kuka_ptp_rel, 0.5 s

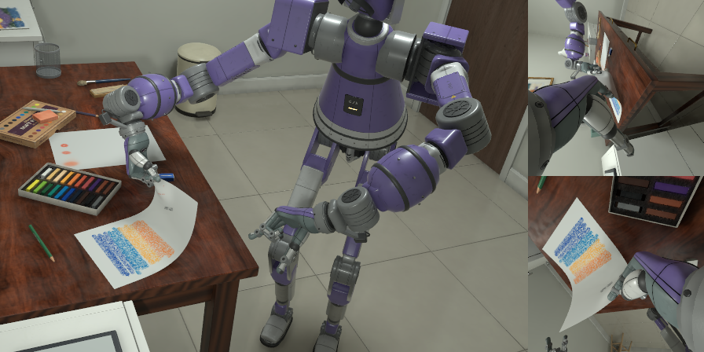R joints 41 47 7 81 83 -90 98, 496 -349 95, 30 93 -23, 2 -25 -97, 0, tips 6 58 117, 20 31 116, 6 46 62, -10 43 56. L joints 121 21 -124 67 -2 37 25, 617 -21 114, 56 -43 -71, 62 79 0, 72, tips 15 12 123, 16 -106 124, 6 -44 74, -10 -40 66. Torso joints 395. Camera 1600 241 941, -81 -24 -53, -36 92 13

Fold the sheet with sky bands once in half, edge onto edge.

R: PTP_REL {A1 -21.38, A2 -3.46, A3 10.16, A4 26.21, A5 -12.27, A6 14.57, A7 1.42}
R: GRIP(0.1)
L: GRIP(71.7)
